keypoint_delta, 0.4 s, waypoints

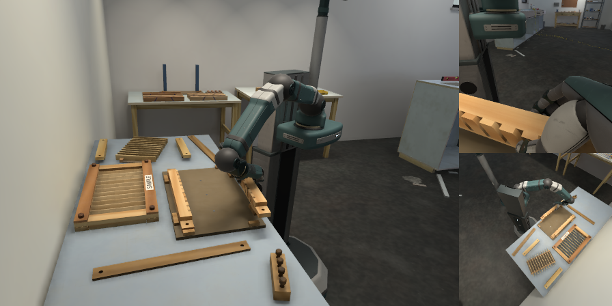R 89 523 1035, -14 77 63, 98 1 22, 33, tips 14 21 124, 20 69 125, 4 70 125. Base. Camera 617, 2 37 93, 100 -5 0

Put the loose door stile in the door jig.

R500499500515500503485500497t503526493i500482494m500490497 B449499522
